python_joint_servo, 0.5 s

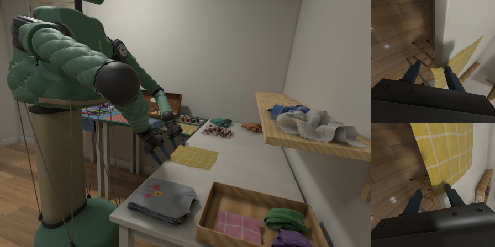R joints 78 19 -128 122 -163 91 41, 562 4 773, 70 -7 -71, 71 -7 70, 58. L joints 12 62 -53 127 -160 40 137, 564 225 773, 58 -41 -71, 69 -23 69, 60. Torso joints 753. Base. Camera 931 -849 1213, -29 92 -25, 94 32 8
right.servo_j([1.357, 0.326, -2.239, 2.128, -2.840, 1.583, 0.714])
right.gripper.move(0.058)
left.servo_j([0.216, 1.078, -0.920, 2.217, -2.795, 0.701, 2.396])
left.gripper.move(0.060)
torso.move(0.753)
base.move(0.000, 0.000, 0.000)

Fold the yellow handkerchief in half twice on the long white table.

right.servo_j([1.381, 0.345, -2.222, 2.115, -2.816, 1.547, 0.686])
right.gripper.move(0.033)
left.servo_j([0.259, 1.050, -0.921, 2.203, -2.746, 0.734, 2.365])
left.gripper.move(0.033)
